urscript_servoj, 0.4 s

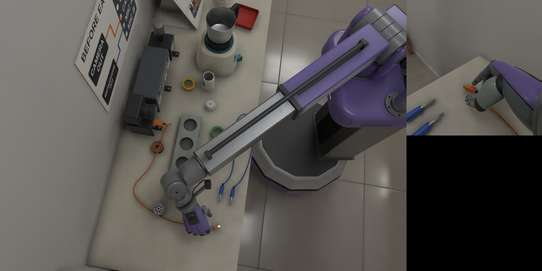R joints -35 82 285 43 -87 -63, 560 522 49, -39 -8 -92, -20 98 0, 11, tips 15 26 122, 15 69 123, 6 36 87, -9 31 78, -18 32 70. Torso joints 700. Base. Camera 604 600 1169, -2 -32 -95, -100 1 2
servoj([-0.6034, 1.4237, 0.285, 0.7473, -1.5176, -1.1051])
rq_move(224)
set_thumb([0.015, 0.026, 0.122])
set_index([0.015, 0.069, 0.123])
set_middle([0.006, 0.036, 0.087])
set_ring([-0.009, 0.031, 0.078])
set_little([-0.018, 0.032, 0.070])
set_torso([0.700])
set_base([0.000, 0.000, 0.0000])

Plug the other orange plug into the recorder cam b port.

servoj([-0.6169, 1.4213, 0.291, 0.7480, -1.5166, -1.1114])
rq_move(225)
set_index([0.015, 0.068, 0.123])
set_middle([0.006, 0.036, 0.086])
set_ring([-0.008, 0.031, 0.077])
